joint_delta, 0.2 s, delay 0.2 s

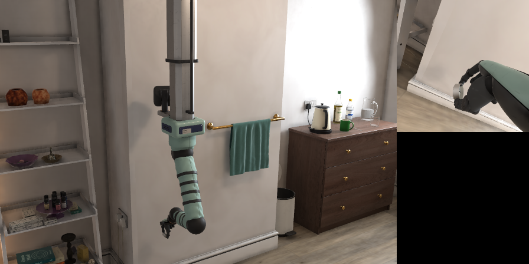R joints 10 -39 121 -2 -39 -1, 240 -18 469, 10 -1 -99, 99 -13 11, 19, tips 15 24 124, 23 70 126, 5 45 62, -12 43 56, -28 40 51. Torso joints 15. Base. Camera -1824 1010 1703, 83 -50 -25, -52 -86 1

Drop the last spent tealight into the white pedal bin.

R505499500495501500485t502511498i499488497m500500500r500500500l500500500 B503394502
